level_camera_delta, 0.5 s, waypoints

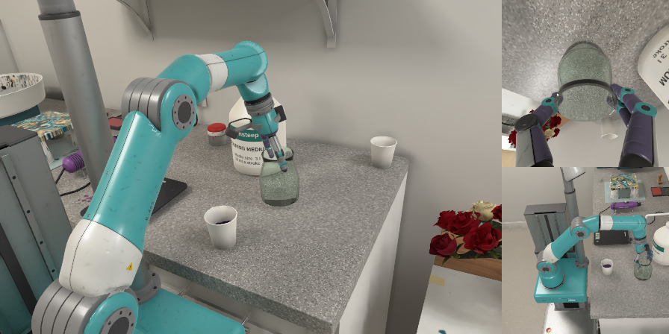R 34 401 777, 25 97 5, -20 1 98, 62, tips 0 -39 122, 10 39 123, -10 37 123. Camera 515, -3 47 88, 100 7 0

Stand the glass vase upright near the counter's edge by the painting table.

R499469499500500500482t500523496i500479497m500479497
